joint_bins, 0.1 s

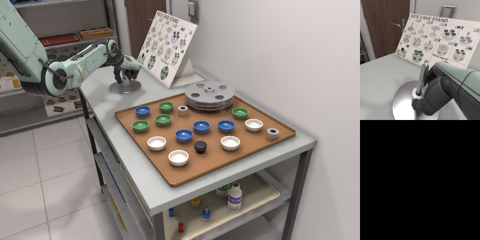R joints -28 21 72 -4 -48 44, 678 354 43, 6 43 -90, 100 -9 2, 18, tips 20 30 149, 20 80 150, 8 54 76, -14 51 68. Torso joints 760. Base. Camera -34 -709 562, 61 61 -51, 69 -72 -3

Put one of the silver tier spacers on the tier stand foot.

128 128 128 128 128 128 46 128 127 128 128 129 128 128 128 128 128 128 128 128 128 128 128
